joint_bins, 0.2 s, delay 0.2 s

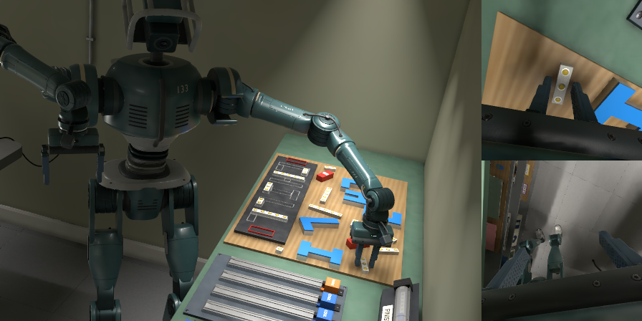R joints -30 133 38 111 -56 78 -138, 406 -264 288, 0 0 -100, 0 -100 0, 110. L joints 77 59 -96 52 -85 73 -27, 502 540 28, -2 1 -100, -35 -94 0, 31. Torso joints 451. Base. Camera 1734 -372 977, -84 34 -42, 31 94 12

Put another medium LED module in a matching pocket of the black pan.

128 128 128 128 128 128 128 255 128 128 128 128 128 128 128 27 128 128 128 128
